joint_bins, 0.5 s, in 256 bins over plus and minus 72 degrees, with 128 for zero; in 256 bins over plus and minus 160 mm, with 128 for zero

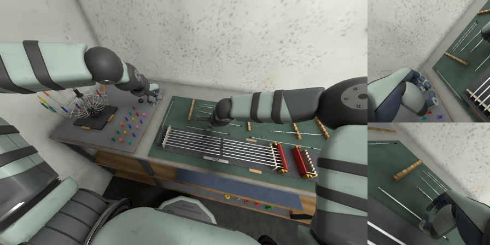R joints 125 7 50 105 50 8 15, 517 -33 49, -6 12 -99, 99 -13 -8, 3, tips 14 28 91, 15 50 92, 6 37 62, -9 34 55. L joints 157 40 43 122 56 -6 -15, 474 210 204, 0 0 -100, -100 0 0, 2, tips 14 -29 91, 15 -51 92, 5 -37 62, -8 -34 55. Torso joints 591. Base. Head 12 52. Camera 127 17 557, 60 13 -79, 21 -98 0

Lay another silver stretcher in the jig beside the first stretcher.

121 126 124 127 125 135 129 9 128 128 128 128 128 128 128 128 128 128 128 128 128 128 128 128 128 128 128 8 128 128 128 128 128 128 128 128 128 128 128 128 128 128 128 128 128 128
